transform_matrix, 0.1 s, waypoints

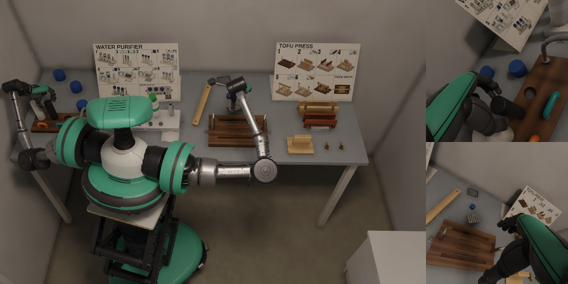R 462 -317 306, 0 0 -100, 100 1 0, 96, tips 15 -12 123, 21 106 124, 4 106 125, -13 107 122, -28 104 102. L 342 580 129, -1 -1 -100, -97 25 0, 46, tips 15 -16 124, 24 -78 125, 6 -77 125, -10 -40 66, -22 -39 60. Base. Camera -648 -528 1533, 57 16 -80, 28 -96 1
right matrix: -0.008 1.000 0.000 0.462 1.000 0.008 -0.002 -0.317 -0.002 0.000 -1.000 0.306; gripper: 0.096; thumb: 0.015 -0.012 0.123; index: 0.021 0.106 0.124; middle: 0.004 0.106 0.125; ring: -0.013 0.107 0.122; little: -0.028 0.104 0.102
left matrix: -0.247 -0.969 -0.005 0.342 -0.969 0.247 -0.005 0.580 0.006 0.004 -1.000 0.129; gripper: 0.046; thumb: 0.015 -0.016 0.124; index: 0.024 -0.078 0.125; middle: 0.006 -0.077 0.125; ring: -0.010 -0.040 0.066; little: -0.022 -0.039 0.060
base: 0.000 0.000 0.000

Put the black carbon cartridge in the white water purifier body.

right matrix: 0.000 1.000 0.000 0.463 1.000 0.000 0.000 -0.317 0.000 0.000 -1.000 0.305
left matrix: -0.247 -0.969 -0.005 0.341 -0.969 0.247 -0.005 0.580 0.006 0.004 -1.000 0.129; gripper: 0.040; thumb: 0.015 -0.021 0.124; index: 0.024 -0.073 0.125; middle: 0.006 -0.072 0.125; little: -0.021 -0.039 0.060
